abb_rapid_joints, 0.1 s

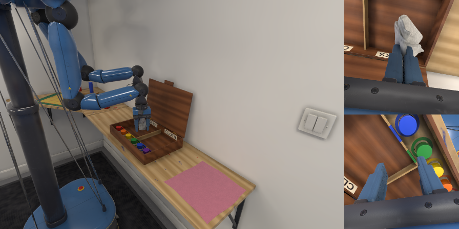R joints 24 -7 111 0 -104 -89, 362 -341 127, 0 0 -100, -91 42 0, 51. L joints -45 29 73 2 -100 46, 450 -169 182, 0 -5 -100, 0 100 -5, 7. Torso joints 827. Base. Camera -129 -1136 627, 61 68 -40, 76 -65 5
T_ROB_R: MoveAbsJ [24.1,-7.4,111.3,0.0,-103.7,-89.2], vmax, fine, tool0;
T_ROB_R: g_MoveTo 51.2;
T_ROB_L: MoveAbsJ [-45.4,28.9,73.3,1.9,-100.0,45.6], vmax, fine, tool0;
T_ROB_L: g_MoveTo 6.9;
Set_torso [826.7];
Set_base [0.0,0.0,0.0];

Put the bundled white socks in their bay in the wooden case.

T_ROB_R: MoveAbsJ [24.1,-7.3,111.2,0.0,-103.7,-89.2], vmax, fine, tool0;
T_ROB_L: MoveAbsJ [-46.7,31.1,64.2,4.0,-90.5,46.9], vmax, fine, tool0;
T_ROB_L: g_MoveTo 5.7;
Set_base [0.0,0.1,0.0];
